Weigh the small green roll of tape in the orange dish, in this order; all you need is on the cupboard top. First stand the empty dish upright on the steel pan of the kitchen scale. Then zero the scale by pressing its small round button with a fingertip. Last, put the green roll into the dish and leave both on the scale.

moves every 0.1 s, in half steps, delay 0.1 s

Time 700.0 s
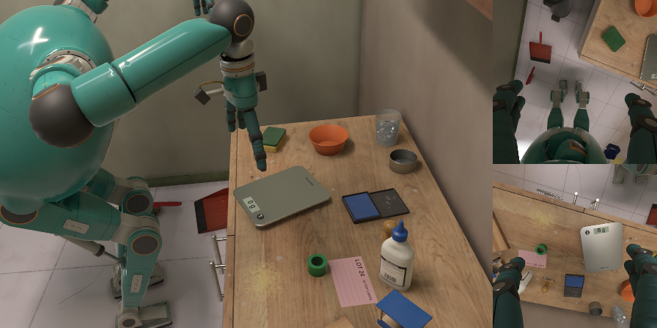C536 R487617432500600500469500595126t500425646i512574647m488574647e423576398 L464597551500600500531500405126t500575645i512426647m488426647e426550614

hold
R505502507
R510506515501498497500
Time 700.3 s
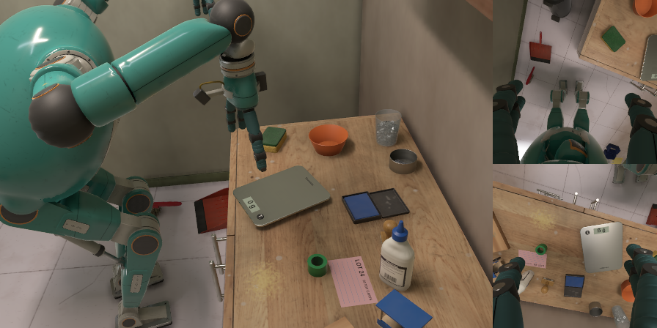C536 R488617432500600500469500595126t500425646i512574647m488574647e424576398 L464597551500600500531500405126t500575645i512426647m488426647e426550614

R521516533504494494500
R532524552507492489500
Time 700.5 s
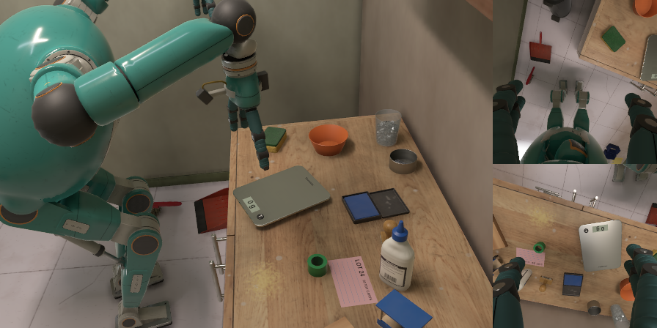C536 R490619435502600502467499594126t500425646i512574647m488574647e425576399 L464597551500600500531500405126t500575645i512426647m488426647e426550614

R541530570508490486500
R547534581508488486500
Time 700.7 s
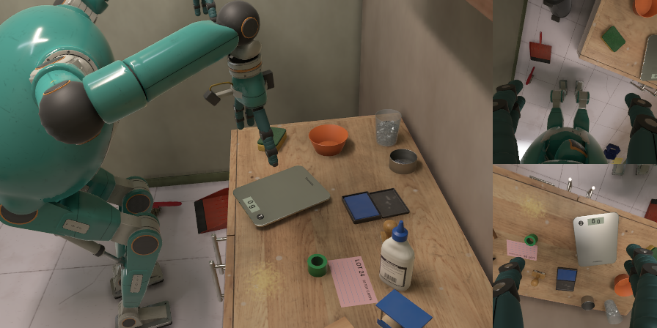C536 R494622443507600505464498593126t500425646i512574647m488574647e428576401 L464597551500600500531500405126t500575645i512426647m488426647e426550614

R550538584510488486500
R552538583509488484500
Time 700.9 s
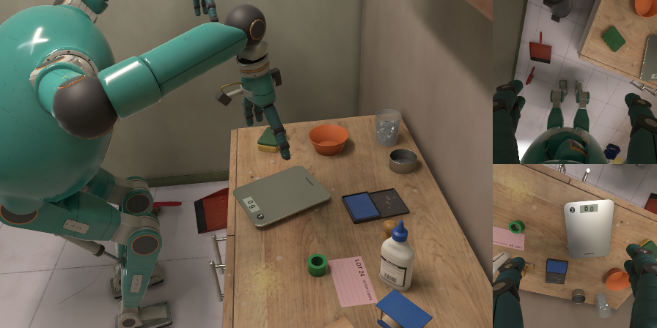C536 R500626452512599508459497591126t500425646i512574647m488574647e433575404 L464597551500600500531500405126t500575645i512426647m488426647e426550614

R552538583509488484500
R552536583509488484500
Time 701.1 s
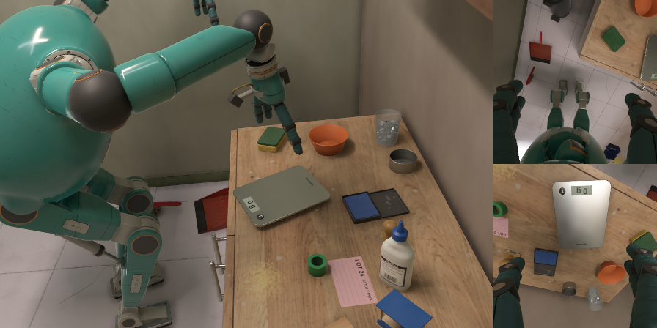C536 R508631464518597513454497589126t500425646i512574647m488574647e439575407 L464597551500600500531500405126t500575645i512426647m488426647e426550614

R552538583511488483500
R550540584511488483500
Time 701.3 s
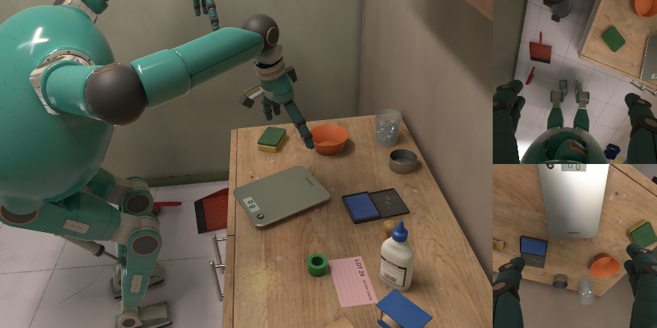C536 R512634471522596516451497587126t500425646i512574647m488574647e444575412 L464597551500600500531500405126t500575645i512426647m488426647e426550614

R550540582509488484500
R549544580509488484500e544494550
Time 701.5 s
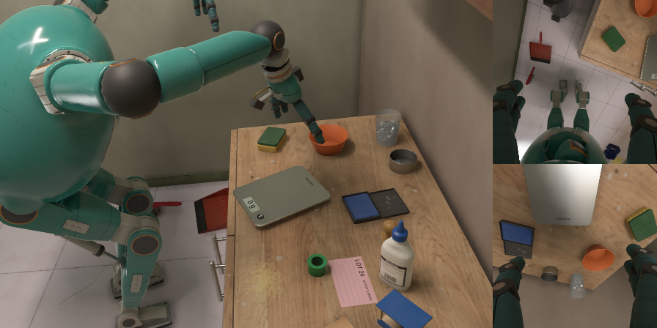C536 R519640482528594521445497584126t500425646i512574647m488574647e449575416 L464597551500600500531500405126t500575645i512426647m488426647e426550614

R551548579509488484500
R550548577511488483500
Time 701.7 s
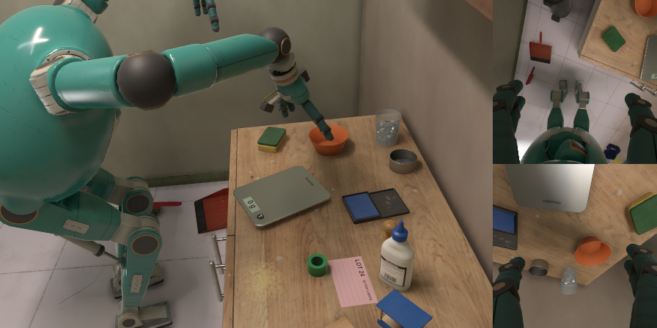C536 R523643489531592525442497582126t500425646i512574647m488574647e454575423 L464597551500600500531500405126t500575645i512426647m488426647e426550614

R547556574511488483500
R547558574509488484500e543514563
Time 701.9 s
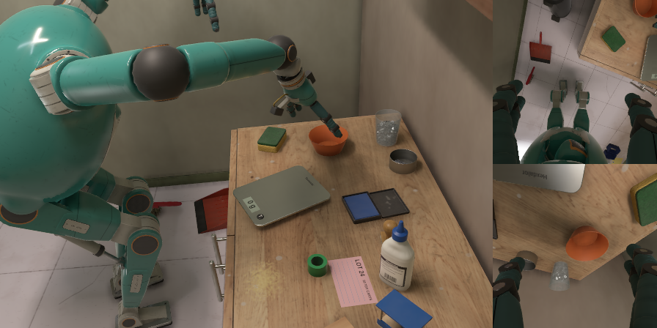C536 R529649497535589530439498579126t500425646i512574647m488574647e459576428 L464597551500600500531500405126t500575645i512426647m488426647e426550614

R543558569509488484500
R540552562508490486500
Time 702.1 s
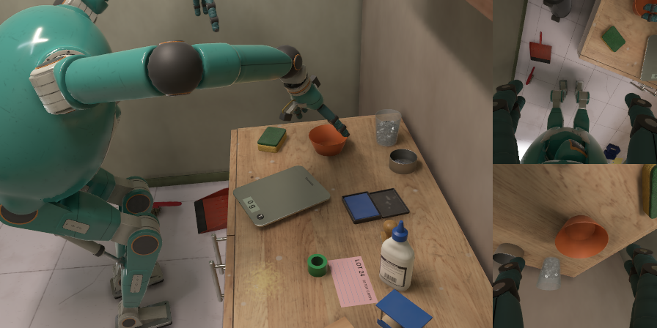C536 R534655505539586534435499576126t500425646i512574647m488574647e463578436 L464597551500600500531500405126t500575645i512426647m488426647e426550614

R530544546507492489500
R519530529505494492500
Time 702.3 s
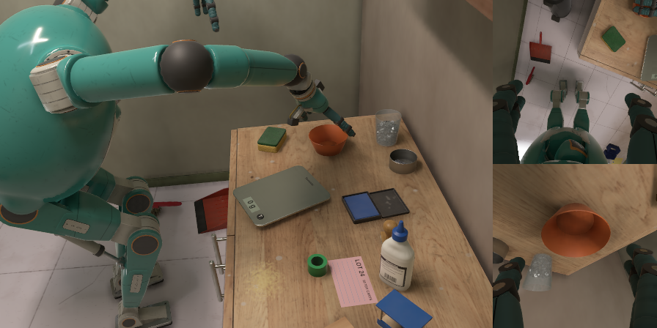C536 R537660511541583538433500574126t500425646i512574647m488574647e466581441 L464597551500600500531500405126t500575645i512426647m488426647e426550614

R509516514
R504504505
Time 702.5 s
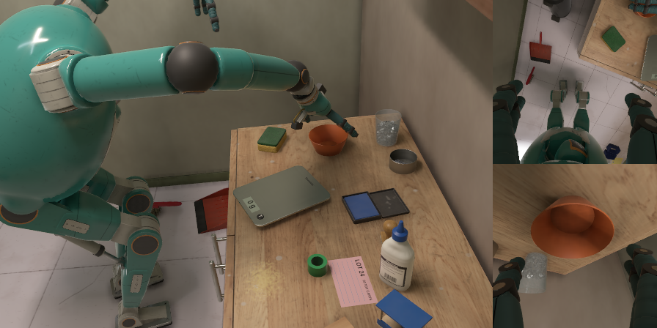C536 R538662513542582539432500573126t500425646i512574647m488574647e467582442 L464597551500600500531500405126t500575645i512426647m488426647e426550614

hold
hold
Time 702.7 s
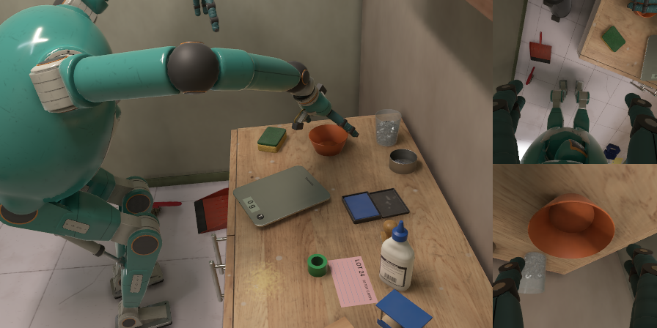C536 R539662513542582539432500573126t500425646i512574647m488574647e467582443 L464597551500600500531500405126t500575645i512426647m488426647e426550614

R499502498t500501500i500499500m500499500
R499508498t500505500i500495500m500495500
R497518497t500503501i500498501m500498501
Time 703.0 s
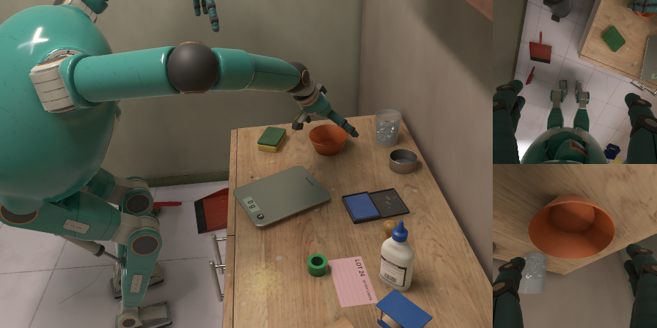C536 R539663513542582539432500573126t500427646i512572647m488572647e467583443 L464597551500600500531500405126t500575645i512426647m488426647e426550614

R494528496t500511503i500492502m500492502
R494536496t500502501i500498501m500498501
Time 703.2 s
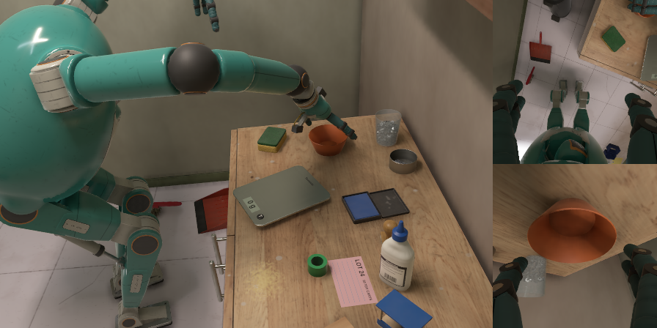C536 R538666512542582539432500573122t500430647i512570648m488570648e467583443 L464597551500600500531500405126t500575645i512426647m488426647e426550614

R496532495t500511503i500491502m500491502
R497522497t500497498i500502498m500502498
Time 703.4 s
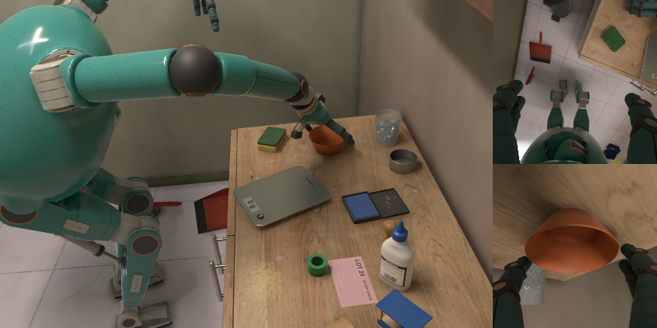C536 R538670512542582539432500573115t500434648i512566649m488566649e468585443 L464597551500600500531500405126t500575645i512426647m488426647e426550614

R497512499t500503500i500498500m500498500
Rt500494497i500505498m500505498
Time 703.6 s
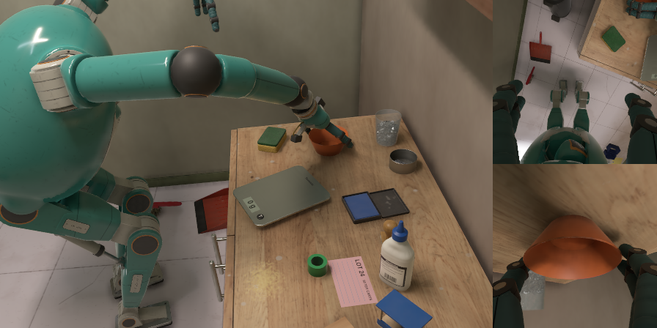C536 R537671512542582539432500573114t500434647i512566648m488566648e468585444 L464597551500600500531500405126t500575645i512426647m488426647e426550614

Ri500503499m500503499
hold
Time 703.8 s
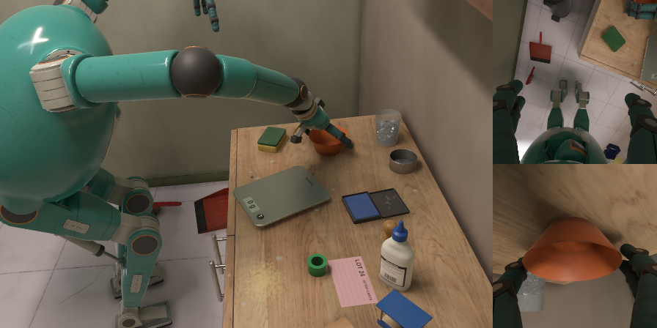C536 R537671512542582539432500573119t500431646i512568647m488568647e468585444 L464597551500600500531500405126t500575645i512426647m488426647e426550614

Rt500504499i500498499m500498499
Rt500506500i500496500m500496500
Ri500496500m500496500
Rt500503500i500496500m500496500
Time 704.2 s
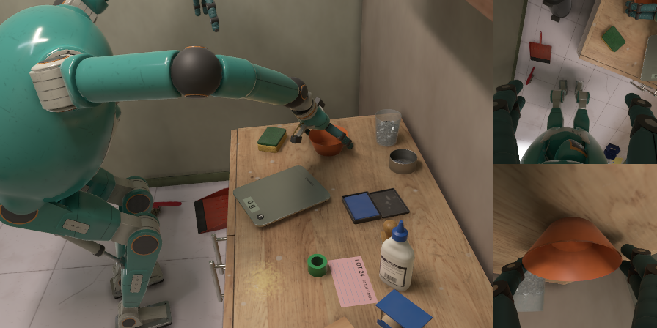C536 R537671512542582539432500573110t500437646i512564647m488564647e468585444 L464597551500600500531500405126t500575645i512426647m488426647e426550614

Ri500496500m500496500
Ri500496500m500496500
Rt500502500i500496500m500496500
Rt500502500i500496500m500496500
Rt500503500i500496500m500496500
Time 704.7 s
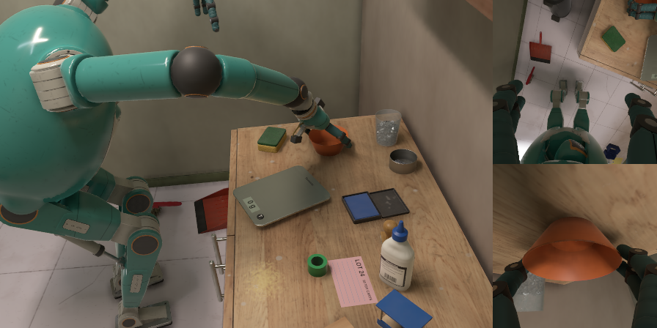C536 R537671512542582539432500573102t500439646i512559647m488559647e468585444 L464597551500600500531500405126t500575645i512426647m488426647e426550614

Rt500503500i500496500m500496500
Rt500503500i500496500m500496500
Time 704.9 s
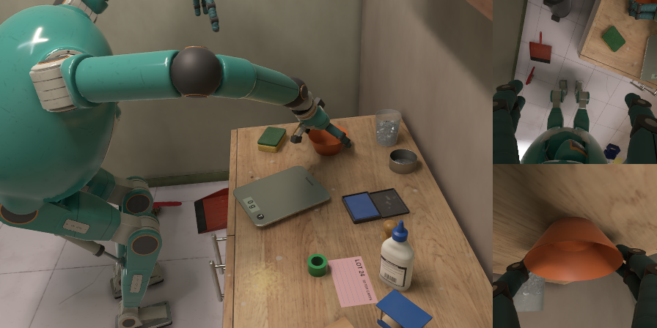C536 R537671512542582539432500573097t500441646i512556647m488556647e468585444 L464597551500600500531500405126t500575645i512426647m488426647e426550614

Rt500503500i500496500m500496500
Rt500503500i500496500m500495500
Rt500498500i500495500m500501500
Ri500495500m500501500
Rt500502500i500499500m500498500
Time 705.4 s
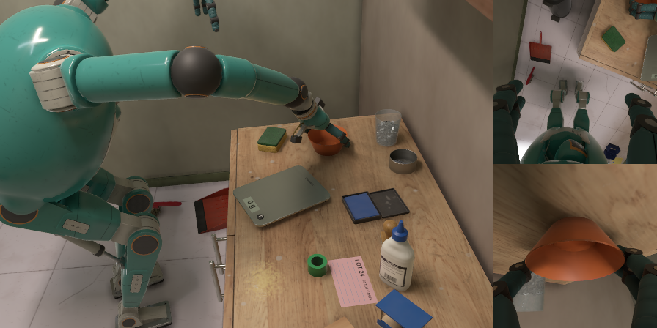C536 R537671512542582539432500573093t500443645i512552647m488554646e468585444 L464597551500600500531500405126t500575645i512426647m488426647e426550614

Rt500508500i500498500m500495500
Rt500512501i500496501m500492501
R500498500i500494501
R500490500t500510501i500491501m500491501
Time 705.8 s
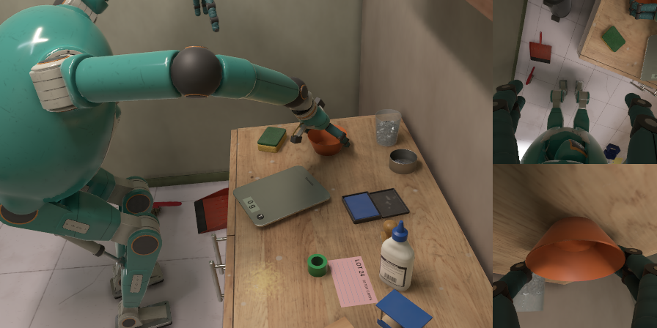C536 R537671512542582539432500573091t500445646i512553647m488554647e468585444 L464597551500600500531500405126t500575645i512426647m488426647e426550614

R500478500500502500500t500508500i500491500m500490500
R499460498500504500500
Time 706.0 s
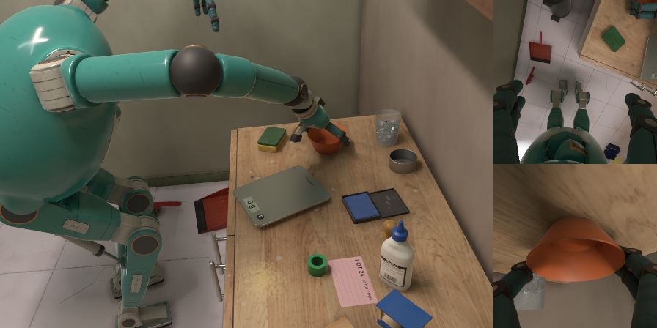C536 R537669512542582539432500574091t500445646i512552647m488554647e467584443 L464597551500600500531500405126t500575645i512426647m488426647e426550614

R495446493500506500500e488476479
R486448480500508500500e481474467
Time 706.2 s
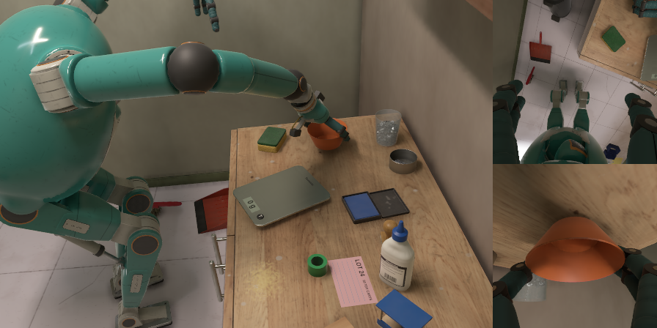C536 R536662510543582538434500575090t500444645i512551647m488553646e466581441 L464597551500600500531500405126t500575645i512426647m488426647e426550614

R476458464500510500500e474476454
R463476446500510500500e468482444
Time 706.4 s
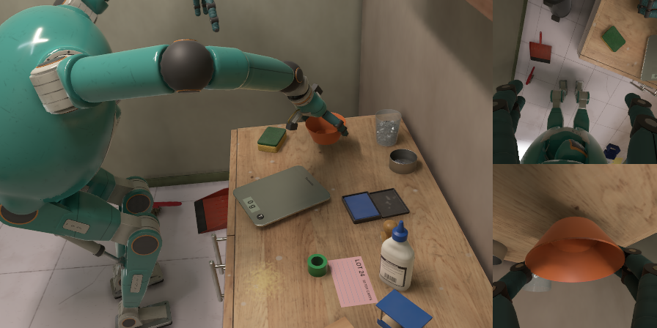C536 R533658506545582536437500578091t500444645i512551647m488553646e463578436 L464596551500600500531500405126t500575645i512426647m488426647e426550614

R451490431500510500500e460490432
R445500420501510502500
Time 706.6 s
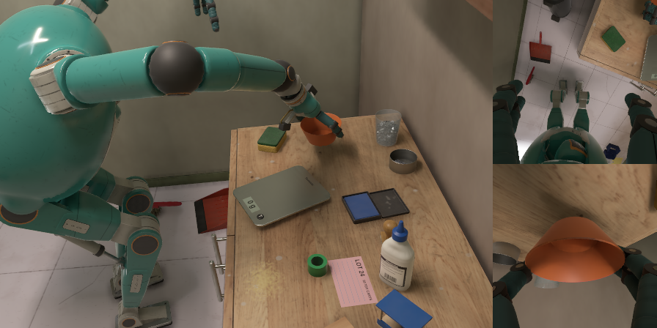C536 R529657500546582534440500580091t500444645i512551647m488553646e459577429 L464597551500600500531500405126t500575645i512426647m488426647e426550614

R445500420500510500500
R443500421500510500500
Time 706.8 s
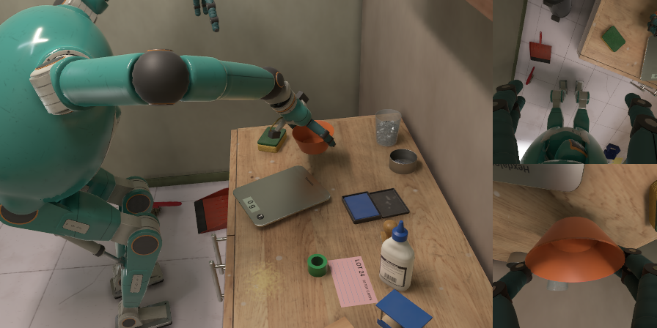C536 R521657489548582532444500583091t500444645i512551647m488553646e453577420 L464597551500600500531500405126t500575645i512426647m488426647e426550615

R445500420501510502500
R447506422499510503500
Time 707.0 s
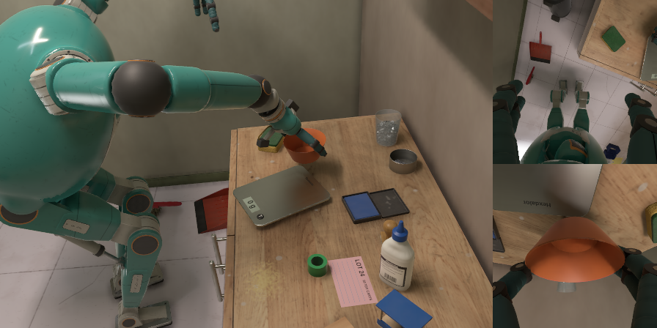C536 R517657482549582531446500584091t500444645i512551647m488553646e446577412 L464597551500600500531500405126t500575645i512426647m488426647e426550614

R449514427498510501500
R456520440500508500500
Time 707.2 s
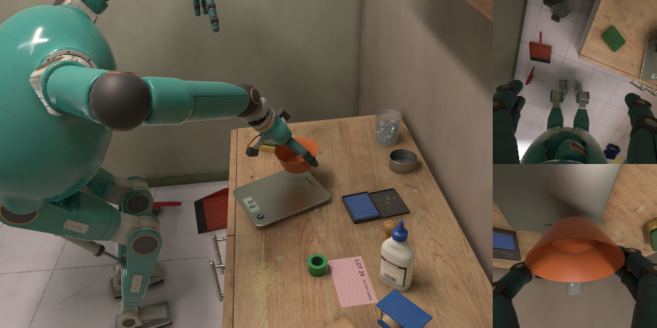C536 R510659472550582528450500587091t500444645i512551647m488553646e439578406 L464597551500600500531500405126t500575645i512426647m488426647e426550614

R465524451500506500500
R477520466500504500500
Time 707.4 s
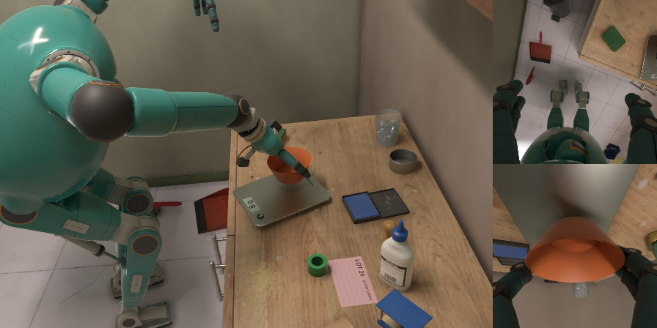C536 R507661468550582528452500587091t500444645i512551647m488553646e434579403 L464597551500600500531500405126t500575645i512426647m488426647e426550614

R486514480
R495506491
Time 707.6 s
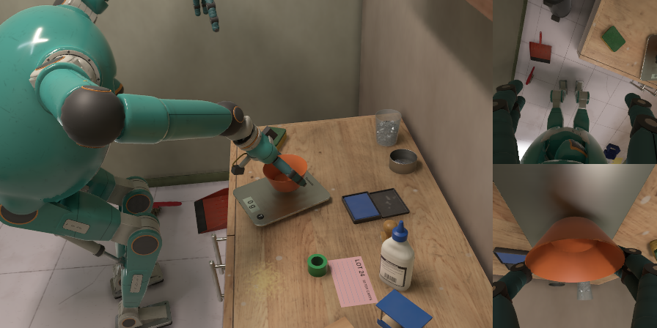C536 R506663466551582527452500588091t500444645i512551647m488553646e432580402 L464597551500600500531500405126t500575645i512426647m488426647e426550614

hold
R500500500
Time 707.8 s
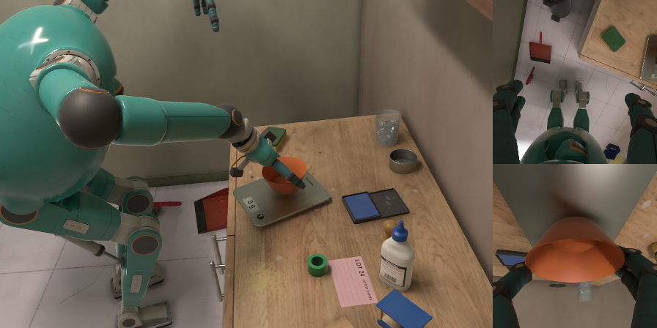C536 R506663466551582527452500588091t500444645i512551647m488553646e432580401 L464597551500600500531500405126t500575645i512426647m488426647e426550614

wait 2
R500506500499502503500
R502512499
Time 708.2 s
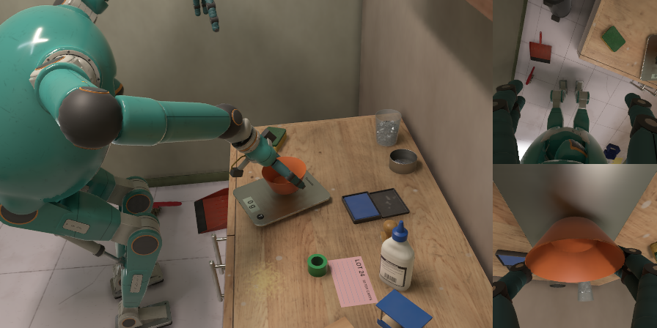C536 R506664466550582527453500588091t500444645i512551647m488553646e432580402 L464597551500600500531500405126t500575645i512426647m488426647e426550614

R501516497499500503500
R501516497498500505500
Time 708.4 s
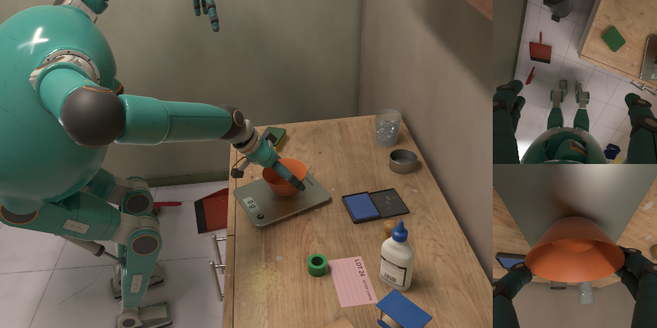C536 R506665465550583526453500588091t500444645i512551647m488553646e433580402 L464597551500600500531500405126t500575645i512426647m488426647e426550614

R502514499
R502512499499500503500
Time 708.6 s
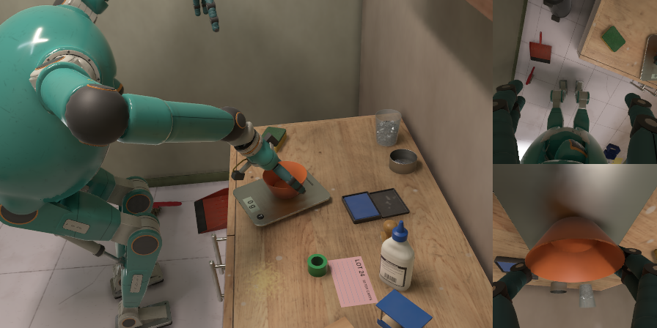C536 R506667465548584526453500588091t500444645i512551647m488553646e435580403 L464597551500600500531500405126t500575645i512426647m488426647e426550614

R502508499
Rt500510501i500493500m500492501
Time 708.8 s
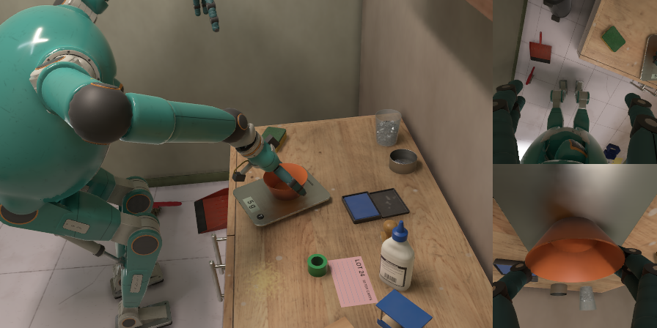C536 R506668465548584526453500588090t500444645i512551647m488553646e435579404 L464597551500600500531500405126t500575645i512426647m488426647e426550614

hold
hold
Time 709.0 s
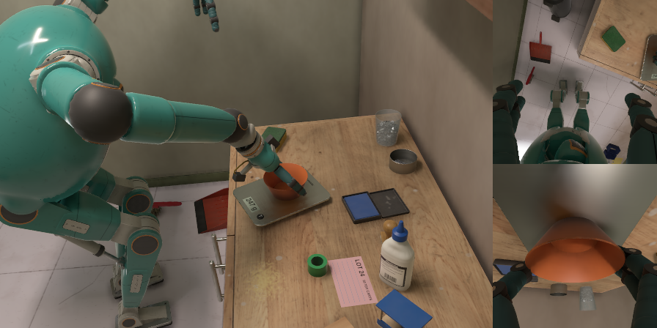C536 R506668465548584526453500588091t500445645i512552647m488553646e435579404 L464597551500600500531500405126t500575645i512426647m488426647e426550614

Rt500505501i500496500m500496500
Rt500499500i500499500m500499500
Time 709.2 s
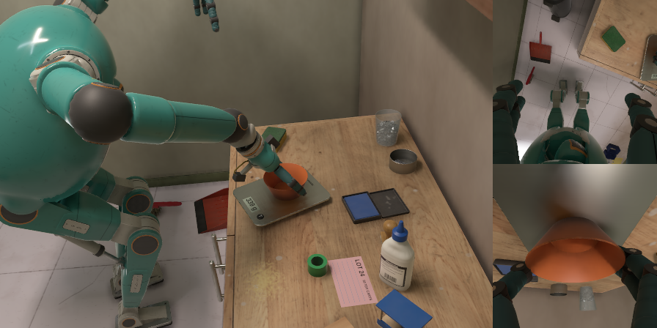C536 R506668465548584526453500588091t500445645i512552647m488553646e435579404 L464597551500600500531500405126t500575645i512426647m488426647e426550614

Rt500498500i500501500m500501500
Rt500497500i500502500m500502500
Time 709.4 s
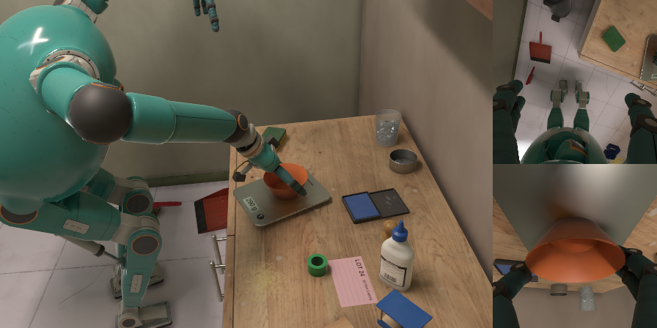C536 R506668465548584526453500588094t500443645i512553647m488554646e435579404 L464597551500600500531500405126t500575645i512426647m488426647e426550614

Rt500497500i500504500m500504500
Rt500493500i500509500m500508500
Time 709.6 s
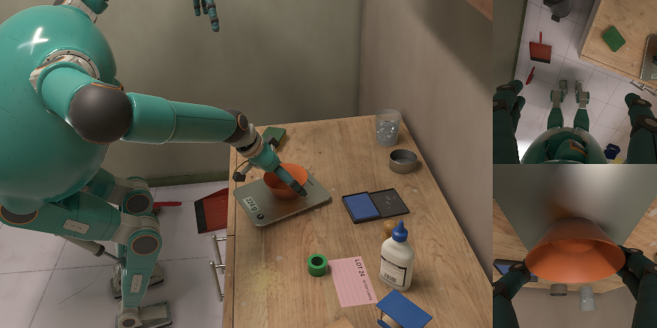C536 R506668465548584525453500588097t500441645i512554647m488556646e435579404 L464597551500600500531500405126t500575645i512426647m488426647e426550614

Rt500486500i500514500m500513500
Rt500493501i500512500
